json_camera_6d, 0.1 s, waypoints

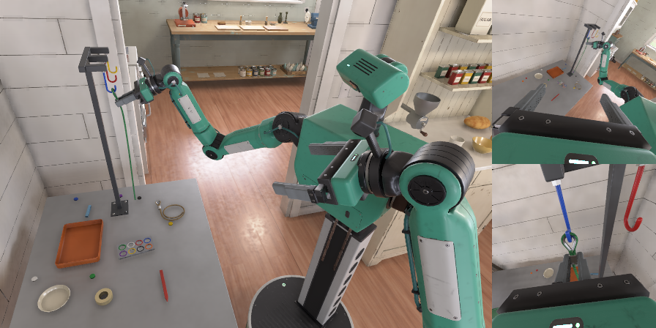R -457 -224 1101, -90 44 -2, -30 -58 76, 14. L 93 6 532, -70 -4 72, 61 -56 56, 110. Base. Camera 1898, 8 -80 -59
{"right": {"position": [-0.457, -0.224, 1.101], "rotation": [-0.320, -0.685, -0.654, -0.304, -0.580, 0.756], "gripper": 0.014}, "left": {"position": [0.093, 0.006, 0.532], "rotation": [-0.379, -0.827, -0.415, 0.611, -0.561, 0.559], "gripper": 0.110}, "base": [0.000, 0.000, 0.000]}

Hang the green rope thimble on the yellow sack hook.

{"right": {"position": [-0.442, -0.236, 1.099], "rotation": [-0.571, -0.521, -0.635, -0.309, -0.580, 0.754], "gripper": 0.000}, "left": {"position": [0.094, 0.007, 0.532], "rotation": [-0.378, -0.827, -0.415, 0.611, -0.560, 0.559], "gripper": 0.110}, "base": [0.000, 0.000, 0.000]}
